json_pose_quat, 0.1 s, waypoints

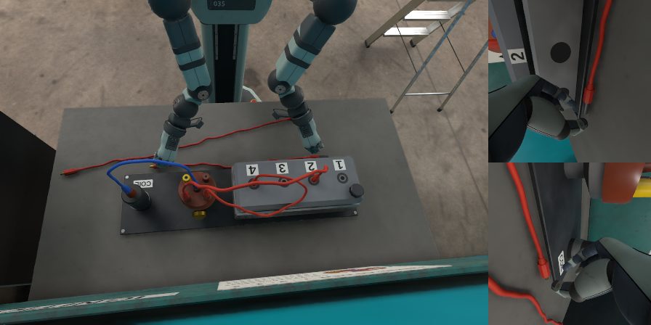R 534 -246 47, 0 -64 -77, 100 0 0, 11, tips 13 23 105, 13 56 105, 6 37 63, -8 34 56. L 512 268 47, 0 64 -77, -100 0 0, 12, tips 13 -22 104, 13 -56 105, 5 -37 62, -8 -34 55. Base. Camera 869 -66 829, -37 10 -92, 9 99 7
{"right": {"position": [0.534, -0.246, 0.047], "rotation": [0.241, 0.666, 0.664, -0.240], "gripper": 0.011, "thumb": [0.013, 0.023, 0.105], "index": [0.013, 0.056, 0.105], "middle": [0.006, 0.037, 0.063], "ring": [-0.008, 0.034, 0.056]}, "left": {"position": [0.512, 0.268, 0.047], "rotation": [0.241, -0.664, 0.666, 0.240], "gripper": 0.012, "thumb": [0.013, -0.022, 0.104], "index": [0.013, -0.056, 0.105], "middle": [0.005, -0.037, 0.062], "ring": [-0.008, -0.034, 0.055]}, "base": [0.000, 0.000, 0.000]}

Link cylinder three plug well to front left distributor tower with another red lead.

{"right": {"position": [0.534, -0.251, 0.045], "rotation": [0.238, 0.669, 0.664, -0.233], "thumb": [0.012, 0.023, 0.105], "index": [0.013, 0.056, 0.106]}, "left": {"position": [0.512, 0.263, 0.048], "rotation": [0.242, -0.665, 0.665, 0.238], "thumb": [0.013, -0.022, 0.105], "index": [0.012, -0.056, 0.105]}, "base": [0.000, -0.001, 0.000]}
